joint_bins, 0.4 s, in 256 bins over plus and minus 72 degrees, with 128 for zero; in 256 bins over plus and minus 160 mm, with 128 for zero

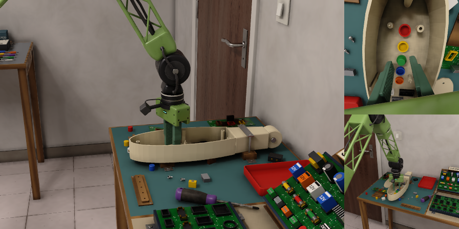R joints 3 42 109 0 29 -23, 820 -39 839, 0 0 -100, -35 94 0, 33. Torso joints 593. Base. Camera 583 -1249 1414, 18 92 -36, 98 -19 0

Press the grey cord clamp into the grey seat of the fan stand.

133 124 125 131 131 129 91 128 128 128 128
